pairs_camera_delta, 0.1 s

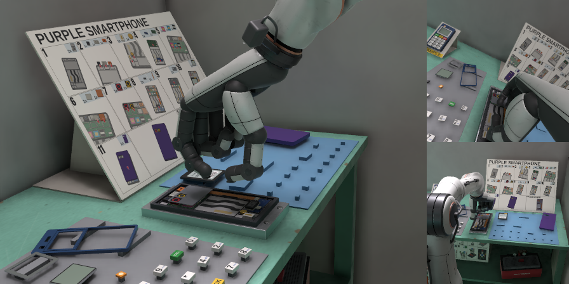R 6 55 732, 0 98 18, -79 -11 60, 14, tips 24 39 155, 25 86 157, 9 62 105, -14 57 94, -31 56 84. Base. Camera 1098, -5 -95 -30

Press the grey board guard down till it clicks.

position x=-5 y=-2 z=+7 rotation rx=-0.2 ry=-0.6 rz=+0.6 grip=-7 thumb thumb_x=+0 thumb_y=+7 thumb_z=+0 index index_x=+0 index_y=-3 index_z=+0 middle middle_x=+0 middle_y=+0 middle_z=+0 ring ring_x=+1 ring_y=+0 ring_z=+0 little little_x=+1 little_y=+0 little_z=+0 | base forward=+0 left=+0 turn_left=+0.0
